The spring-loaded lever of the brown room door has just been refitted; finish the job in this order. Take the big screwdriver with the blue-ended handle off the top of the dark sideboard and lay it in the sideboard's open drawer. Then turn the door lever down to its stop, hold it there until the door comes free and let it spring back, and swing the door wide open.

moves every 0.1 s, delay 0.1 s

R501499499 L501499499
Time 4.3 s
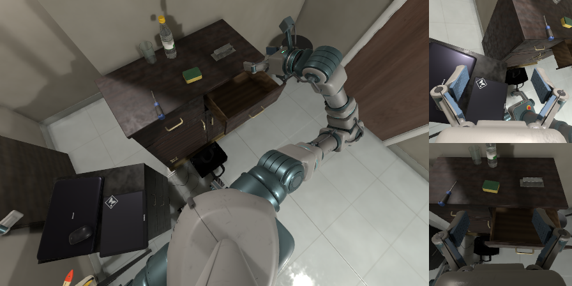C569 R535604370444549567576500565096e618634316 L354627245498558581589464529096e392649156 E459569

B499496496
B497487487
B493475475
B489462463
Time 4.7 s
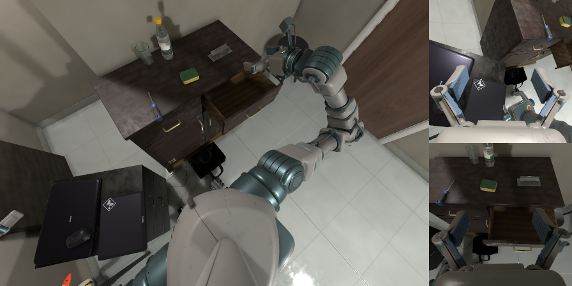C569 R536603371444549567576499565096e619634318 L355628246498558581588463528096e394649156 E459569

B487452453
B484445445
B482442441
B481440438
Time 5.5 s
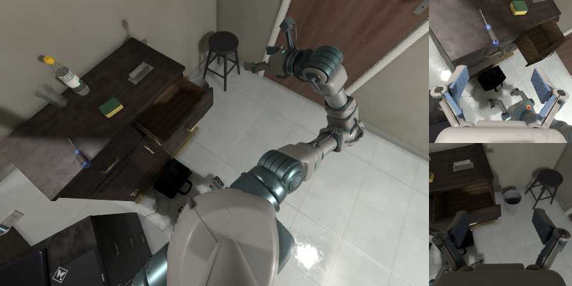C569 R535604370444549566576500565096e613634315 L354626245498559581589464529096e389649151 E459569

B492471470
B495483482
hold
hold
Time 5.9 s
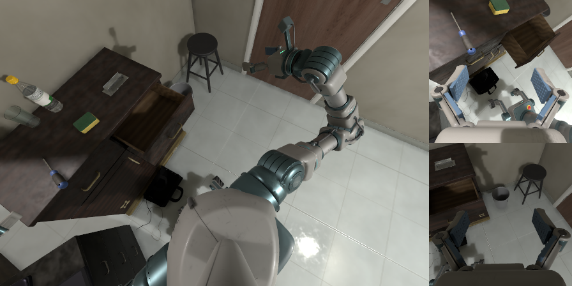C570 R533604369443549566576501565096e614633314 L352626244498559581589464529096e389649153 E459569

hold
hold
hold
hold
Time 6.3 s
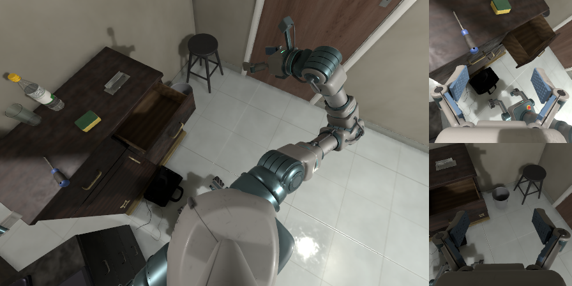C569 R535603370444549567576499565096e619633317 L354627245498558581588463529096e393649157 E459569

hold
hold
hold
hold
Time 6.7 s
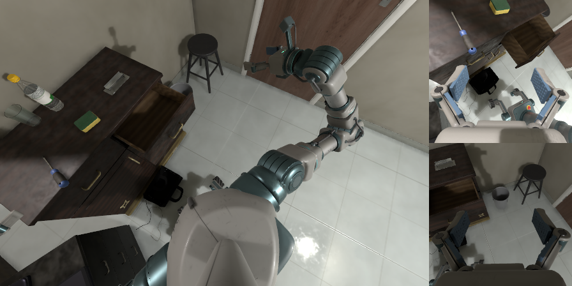C569 R535604370444549566576500565096e618634316 L354627245498558581589464529096e392649156 E459569

L495505508497497500464 B500500500
L490512518493494501500
R501499500 L486517527489492502500
L483521530488490501500e482467508
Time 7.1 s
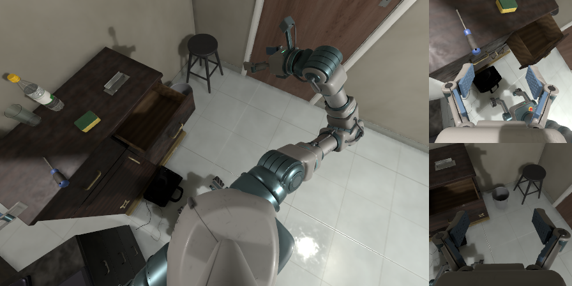C569 R535604370444549567576500565096e618634316 L351632253492566575587468538063e388641156 E459569

L481522530487488501500e480485526
L481522531487488502500
L481522532487489503500
L480525532487489502500
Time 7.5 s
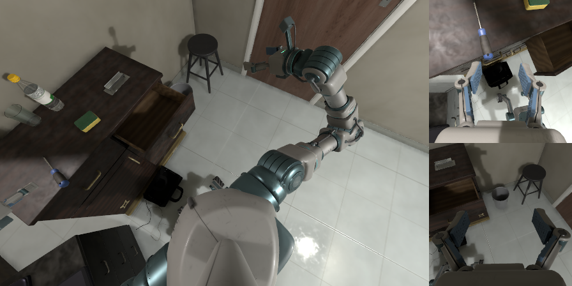C569 R535604370444549567576500564096e618634316 L343641265481578560580477555060e382637166 E459569

L482529528486488502500
L485535521486487503500
L489535513487489503500
L492532507489491502500
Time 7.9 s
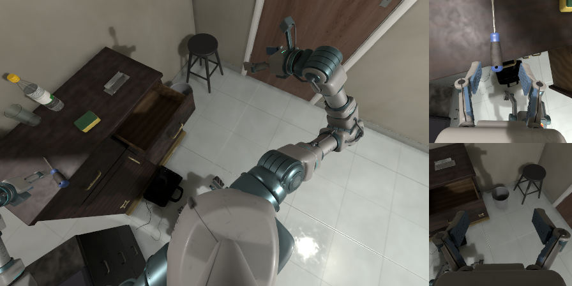C569 R536604370444549567576500564096e618634315 L335657276470588536569495572060e377642188 E459569

L496520503493494501500
L499508500
hold
hold
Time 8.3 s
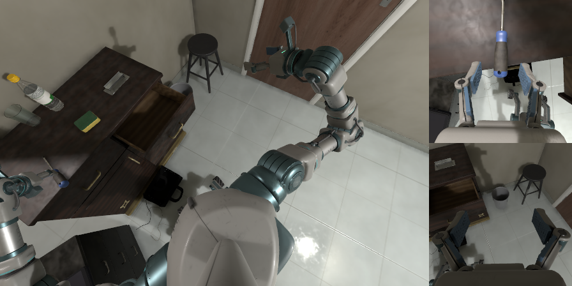C569 R536604370444549567576500565096e618634315 L334663277467590528565500576060e377643192 E459569

hold
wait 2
L501498498
hold
hold
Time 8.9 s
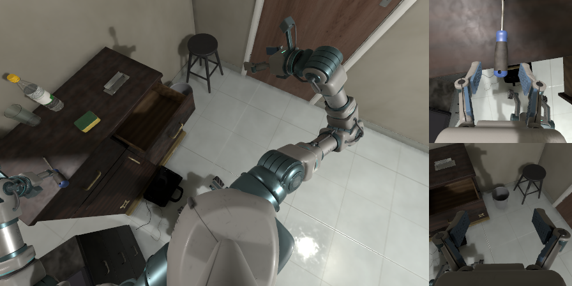C569 R536604370444549567576500565096e618634315 L334663277467590529565500576060e377643191 E459569

L499500499
L498508501
L496517504
L494526507
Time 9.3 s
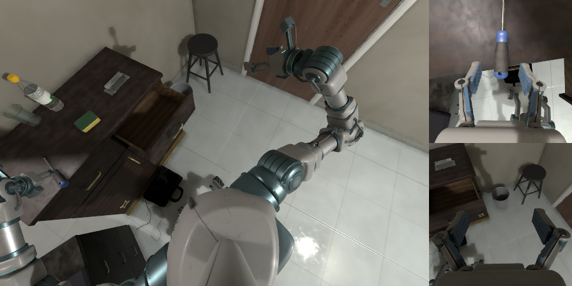C569 R536604370444549566576500565096e618634315 L333667278467590528565500576060e377645192 E459569

L492530508
L493525507500499501500
L495519505
L496513503
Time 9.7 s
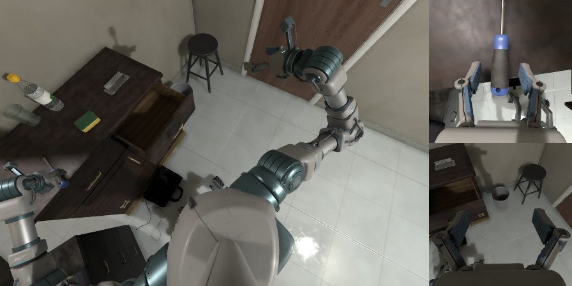C569 R536604370444549566576500565096e618634315 L331677281467590528565500576060e379648194 E459569

L496508502501500500500
L498504501
hold
hold
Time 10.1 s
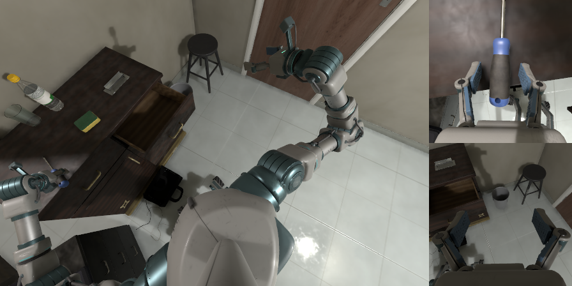C569 R536604370444549566576500565096e618634315 L329681282467590528565500576060e379649195 E459569

L500498499500500500460
L500498499500500500460
L500498499500500500460
L500498499500500500460
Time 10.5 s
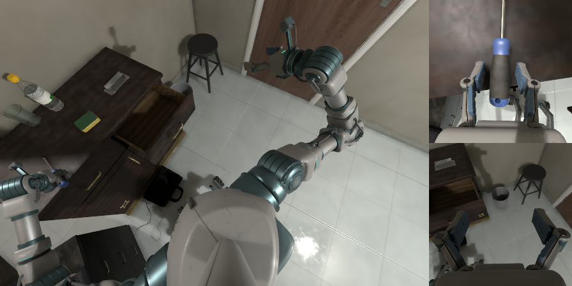C569 R536604370444549566576500565096e618634315 L329681282467590528565500576033e379649195 E459569

L500499499500500500467
hold
L501499499
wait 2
L502485498500503500500
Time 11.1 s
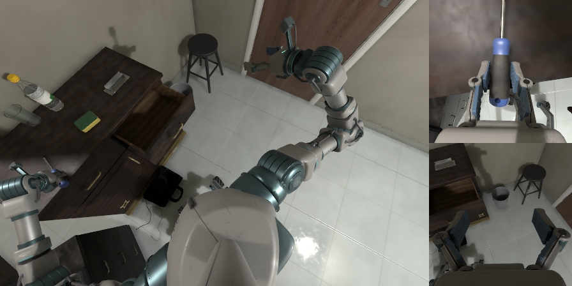C569 R536604370444549566576500565096e618634315 L329681282467590528565500576032e379649195 E459569

L504471497500507500500
L508457498501510500500
L514453502500513500500
L523464515500514500500
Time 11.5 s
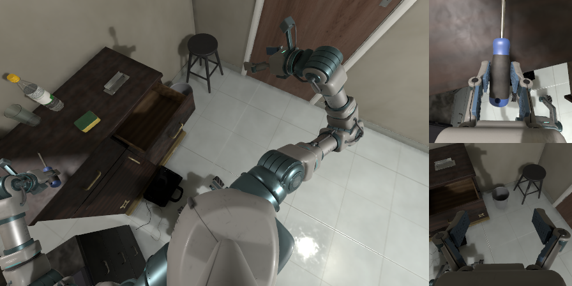C569 R536604370444549567576500565096e618634315 L333665283471590533575500566032e377643195 E459569

L531479528500515500500
L537491536500514500500
L537497538500513500500
L537500538500512500500
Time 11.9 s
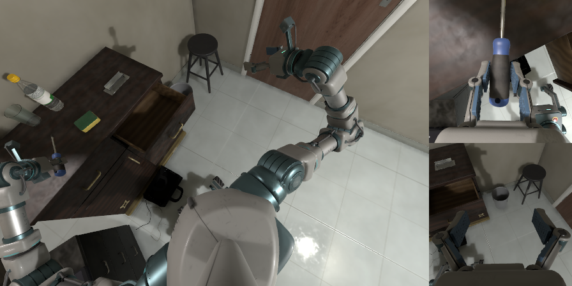C569 R536604370444549567576500565096e618634315 L345660295477590537586500551032e377643202 E459569

L537500538501512500500
L537500537501513500500
L537500537501513500500e509505534
L536500537501512500500
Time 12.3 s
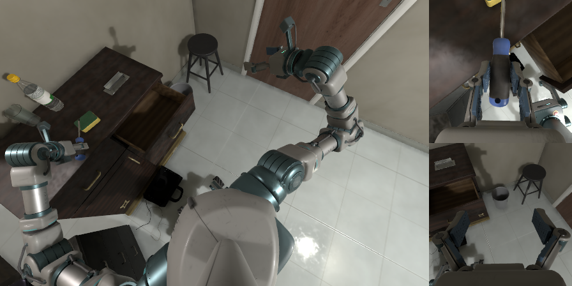C569 R536604370444549567576500564096e618634315 L361661311485590541594500534032e379644215 E459569

L537500538501512500500
L537499538501512500500
L536500537500512500500
L536500537500512500500
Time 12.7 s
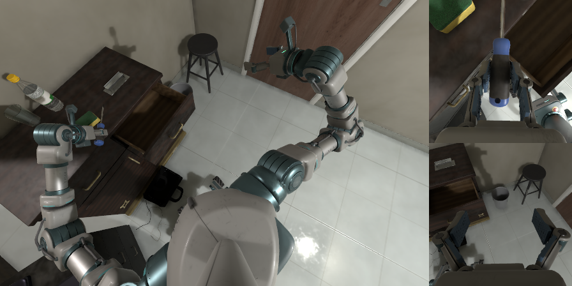C569 R536604370444549567576500564096e618634315 L378662329493590543599500516032e383645229 E459569

L536500536501512500500
L537500537501512500500
L537500537501513500500
L536501537501513500500e525494535
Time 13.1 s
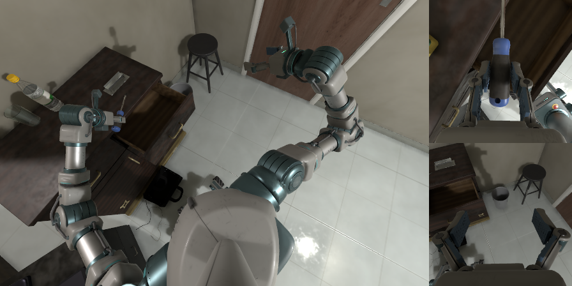C569 R535604370444549567576500564096e618634315 L396663347502590543600500495032e393641248 E459569

L534504535501512500500e527495533
L527519527501509500500
L517533517501505500500
L507538506
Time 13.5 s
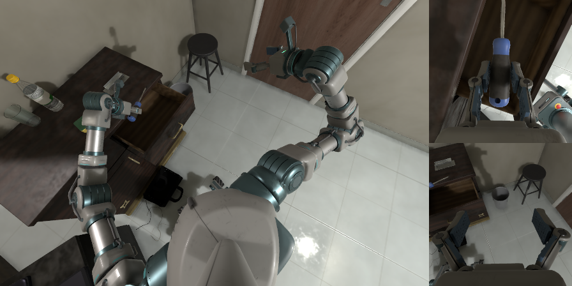C569 R535604369444549567576500564096e618634315 L407669359508590542598500482032e400640257 E459569

L501532500
L499517497
L500505497
L500498498
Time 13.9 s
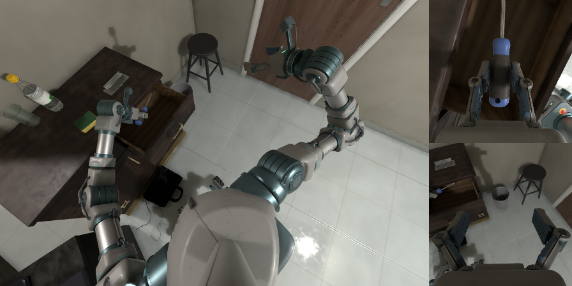C569 R535604369444549566576500565096e618634315 L408680360508590543598500481032e404645257 E459569

hold
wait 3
L500497498
hold
hold
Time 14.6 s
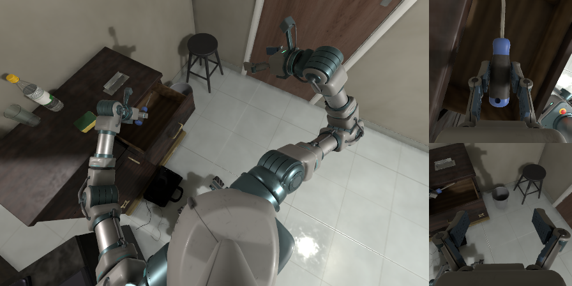C569 R535604369444549566576500565096e618634315 L408680360508590543598500481032e403646257 E459569

hold
L499511499
L499525499
L500537498
L500544498
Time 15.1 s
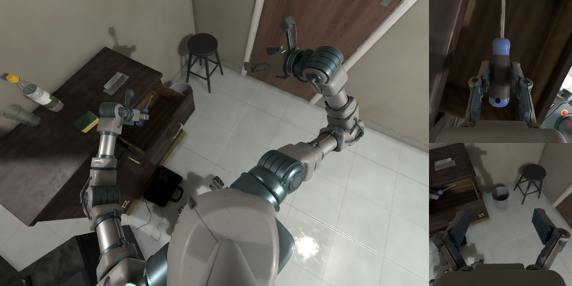C569 R535604369444549566576500565096e618634315 L408688360508590543598500481032e405649257 E459569

L500548498
L500547499501500500500
L500547499
L500544498
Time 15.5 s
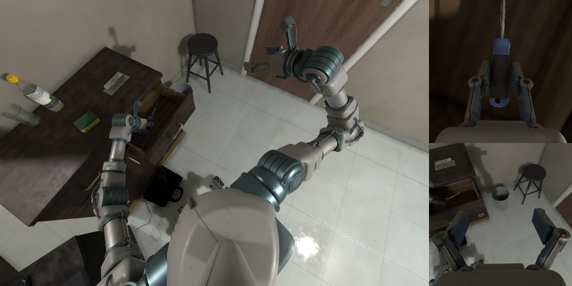C569 R535604369444549566576500565096e618634315 L408707360509590543598500481032e409654256 E459569

L499532498
L500518498
L500510498
L500507499
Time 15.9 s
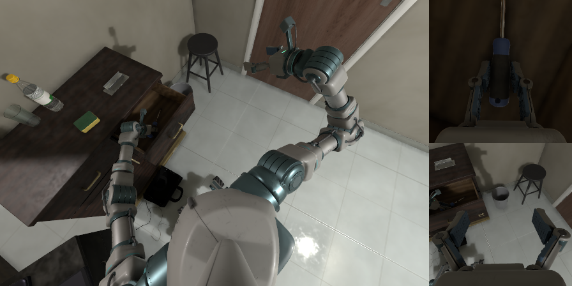C569 R535604369444549566576500565096e618634315 L408722360509590543598500481032e414658258 E459569

L500503499
hold
hold
L500498498500500500524
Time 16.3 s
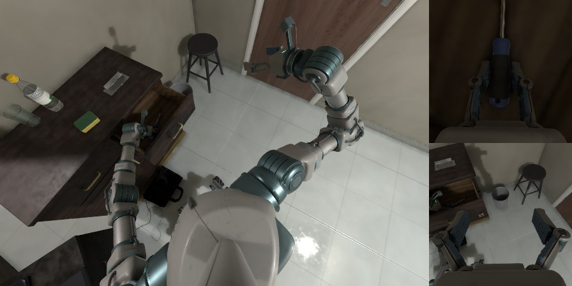C569 R535604369444549566576500565096e618634315 L408724360508590543598500481032e415658259 E459569

hold
hold
hold
L500495498
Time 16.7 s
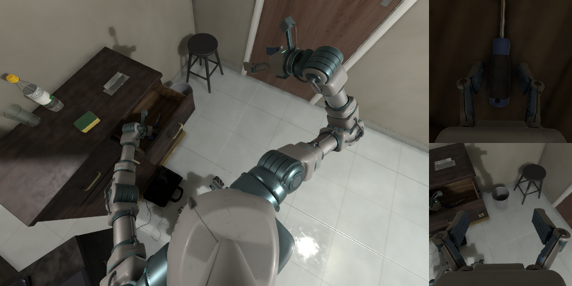C569 R535604369444549566576500565096e618634315 L408724360508590543598500481056e415658259 E459569

L500484496
L500470495e490500493
L499457493
L499449492
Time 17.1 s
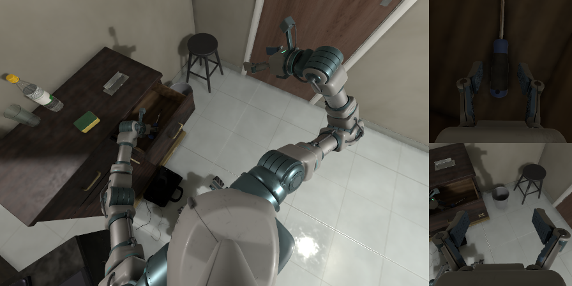C569 R535604369444549566576500565096e618634315 L408713359508590543598500481056e410658255 E459569

L499445492
L499445492
L499449494501496498500
L500455496503491497500
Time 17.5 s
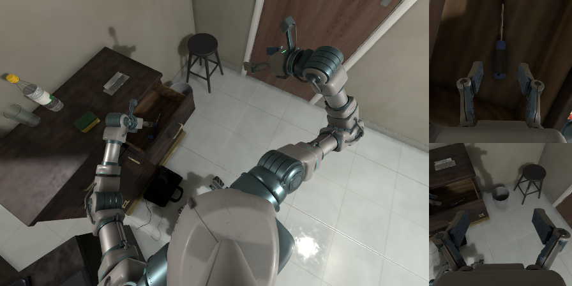C569 R535604369444549566576500565096e618634315 L407693356508590544598500482056e404653252 E459569

L500460498505487496500
L500464499506485495500
L497466498507484495500e498500498
L495466496507484495500e499501497
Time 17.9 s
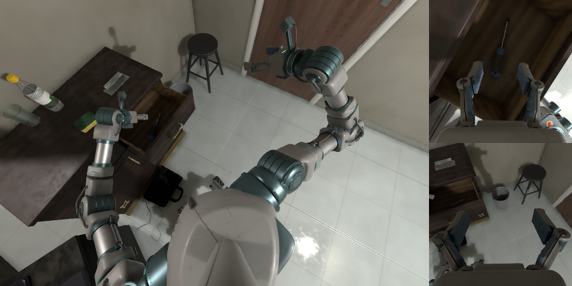C569 R535604369444549566576500565096e618634315 L407676356503585552600495502056e400651250 E459569

L493468494507483495500
L490468493506483495500
L487469491506483495500
L485469490507483496500
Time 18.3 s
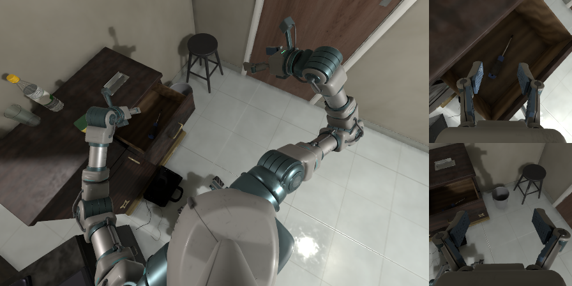C569 R535604370444549566576500565096e618634315 L402661353494579561594485530056e397651247 E459569

L485470490507484496500
L485470489507484495500
L485470489507483495500
L485471489506483496500
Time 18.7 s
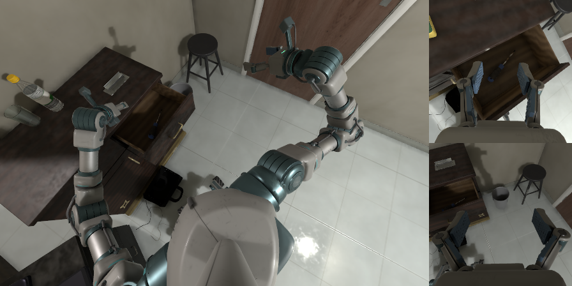C569 R535604370444549566576500565096e618634315 L396650350485574565584475548056e395650245 E459569

L485470489506484496500
L484470489507483495500
L484470489507483495500e493488500
L484470489506483496500e490482500
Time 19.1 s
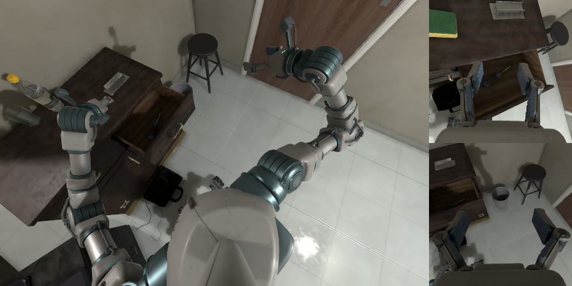C569 R535604370444549566576500565096e618634315 L389638345473569567568464564056e393648245 E459569

L484470489506483496500e489478498
L485470489507484495500e487474496
L485470488507484495500e486471495
L485470488506483495500e488470496
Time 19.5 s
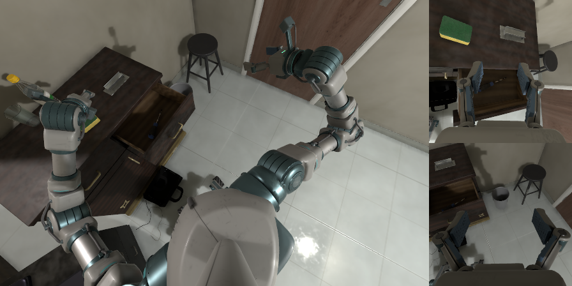C569 R535604370444549566576500565096e618634315 L382624341459565565544452576056e386635243 E459569

L484470488506483495500e490468497
L484470488507483495500e491468495
L485470488507484495500e492467495
L485470488506484496500e494467496
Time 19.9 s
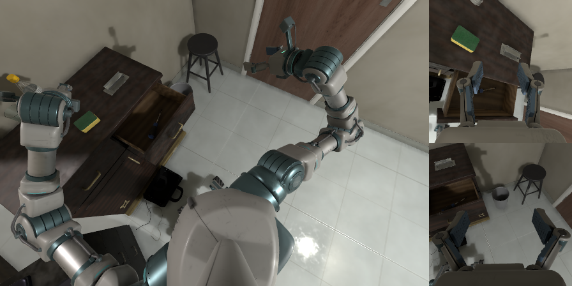C569 R535604370444549567576500565096e618634315 L375611336448562559520442579056e382621240 E459569

L487476490505486496500e497471498
L490480492504489497500e499477499
L495488494503494498500e499487498
Le500496500
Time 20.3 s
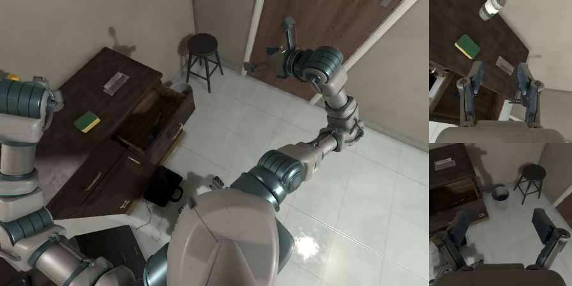C569 R535604370444549567576500565096e618634315 L370603333442561554505437577056e381612239 E459569

hold
hold
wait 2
B500497498
B500488492
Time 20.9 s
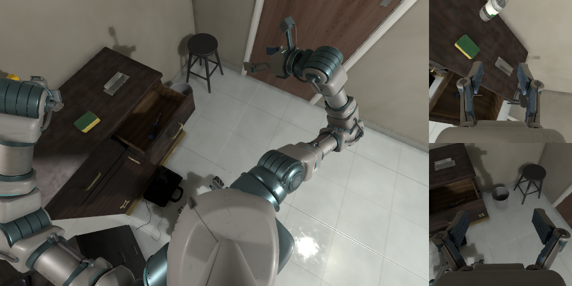C569 R535604370444549566576500565096e618634315 L370603333441561554504436577056e381611239 E459569

B499476484
B498463476
B498452469
B497444464
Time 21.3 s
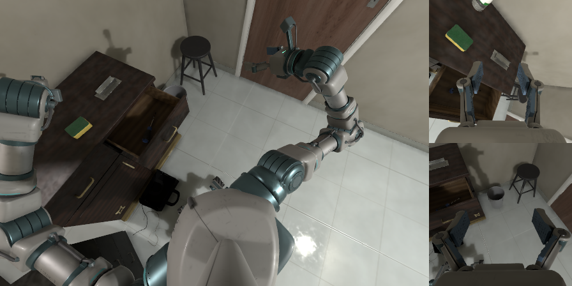C569 R537603371444549567577499564096e626635318 L373604335442561554504436577056e388611247 E459569

L506497504499500501500 B496439460
B496438458
B496439458
B496442460
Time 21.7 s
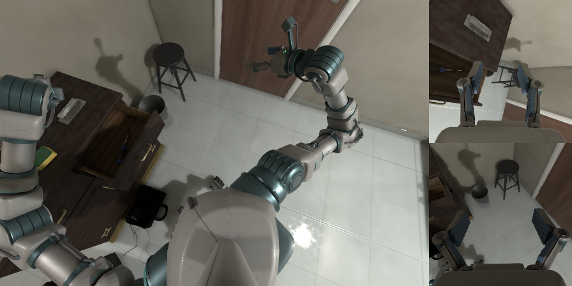C569 R537604371444549566576501564096e619635314 L372603334442561553505437577056e382611240 E459569

B497448464
B498455469
B498464476
B499476484
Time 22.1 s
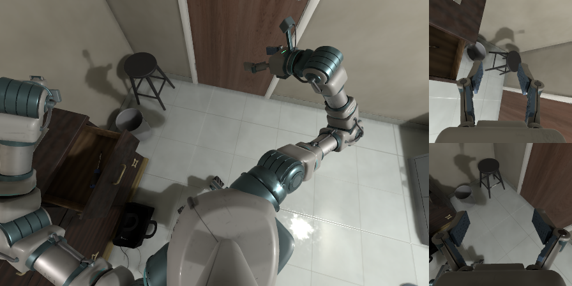C570 R535604369443549566576501565096e616634314 L370603333441561553505437578056e379611237 E459569

B500489492
B501496495
B505493491
B509485485
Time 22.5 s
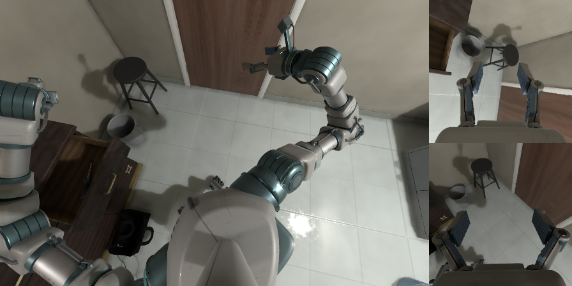C570 R533604368443549566576500565096e615633314 L368603331441561553505437577056e377612235 E459569

B514476477
B518468470
B521462463
B524457457
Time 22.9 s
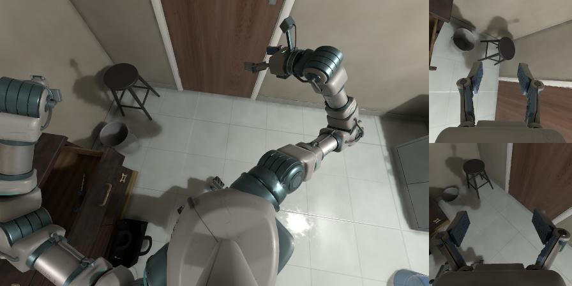C569 R537603371444549567576499564096e621634317 L372603335442561554504436577056e384611242 E459569

B526453452
B529450447
B530447443
B532444441
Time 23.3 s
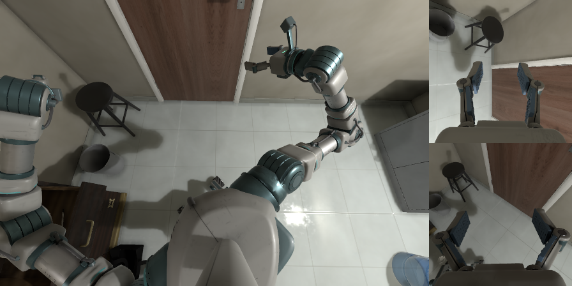C569 R536604371444549567576500564096e619635316 L372603334442561554505437577056e383611241 E459569

B533440438
B534438436
B534437436
B534438436
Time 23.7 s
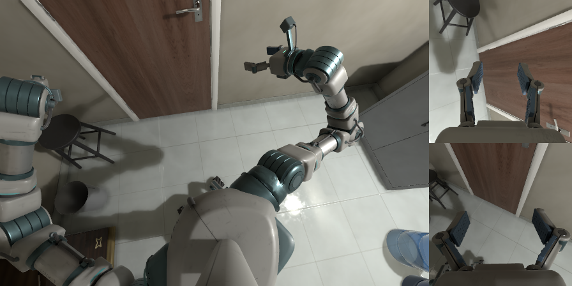C569 R536604370444549567576500565096e620635316 L371603334442561554505437577056e383611240 E459569

B533439437
B532442440
B530445444
B528449447
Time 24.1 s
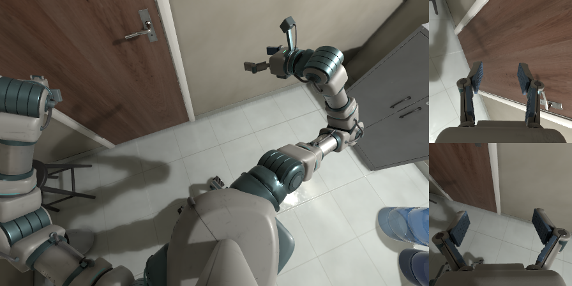C569 R536604370444549566576500565096e618634314 L371603333442561553505437577056e381611239 E459569

B526453451
B524459457
B520465463
L498499496 B517471470
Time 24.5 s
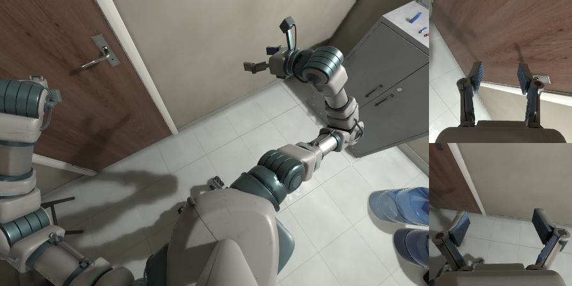C570 R535604369444549566576500565096e619634314 L370603333441561553505437578056e381611240 E459569

B513478476
B509485483
B505491491
hold
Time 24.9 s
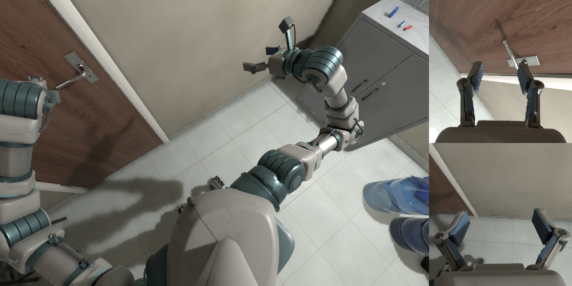C570 R534604368444549566576500565096e617633314 L369603332441561553505437577056e379611237 E459569

hold
hold
hold
hold
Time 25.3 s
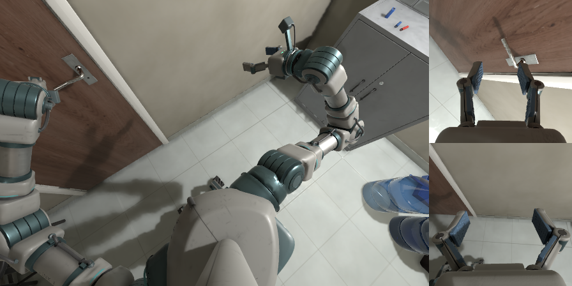C569 R535604369444549567576500565096e617634315 L370603333442561554505437577056e380612238 E459569

hold
hold
hold
hold
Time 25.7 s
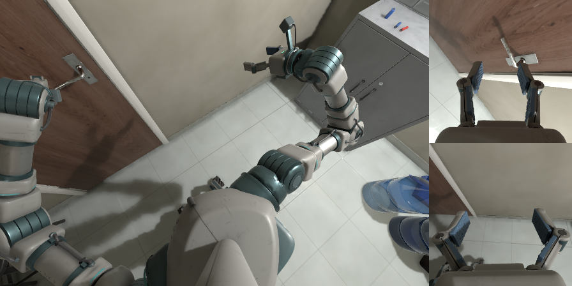C569 R535604370444549566576500565096e618634315 L370603333442561554505437577056e381611239 E459569

hold
E506498
E525490
E556477
E590464
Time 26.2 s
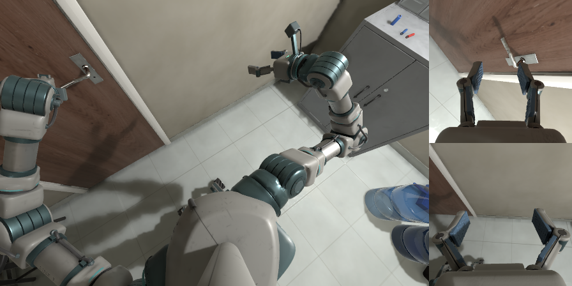C567 R547604365450549571582500557096e624635303 L380604344447561559512437576056e381612249 E465567

E618452
E638445
E645442
E640444
